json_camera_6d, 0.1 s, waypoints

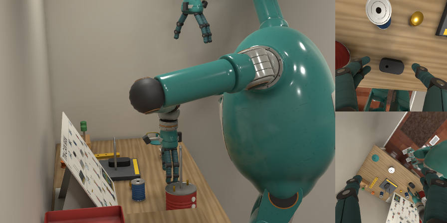R 91 -280 2094, 1 96 28, 76 17 -63, 126, tips 0 -75 146, 12 74 147, -12 74 147. L 2 195 1794, 0 96 27, -20 -26 94, 91, tips 0 55 146, 12 -54 147, -12 -54 147. Base. Camera 745, -2 -96 -27
{"right": {"position": [0.091, -0.280, 2.094], "rotation": [0.650, -0.216, 0.729, 0.760, 0.174, -0.626], "gripper": 0.126, "thumb": [0.000, -0.075, 0.146], "index": [0.012, 0.074, 0.147], "middle": [-0.012, 0.074, 0.147]}, "left": {"position": [0.002, 0.195, 1.794], "rotation": [-0.979, 0.052, -0.197, -0.203, -0.264, 0.943], "gripper": 0.091, "thumb": [0.000, 0.055, 0.146], "index": [0.012, -0.054, 0.147], "middle": [-0.012, -0.054, 0.147]}, "base": [0.000, 0.000, 0.000]}

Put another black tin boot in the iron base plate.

{"right": {"position": [0.090, -0.279, 2.094], "rotation": [0.650, -0.218, 0.728, 0.760, 0.173, -0.627], "gripper": 0.126, "thumb": [0.000, -0.075, 0.146], "index": [0.012, 0.074, 0.147], "middle": [-0.012, 0.074, 0.147]}, "left": {"position": [0.036, 0.210, 1.789], "rotation": [-0.999, 0.025, -0.035, -0.041, -0.271, 0.962], "gripper": 0.092, "thumb": [0.000, 0.055, 0.146], "index": [0.012, -0.054, 0.147], "middle": [-0.012, -0.054, 0.147]}, "base": [0.000, 0.000, 0.000]}
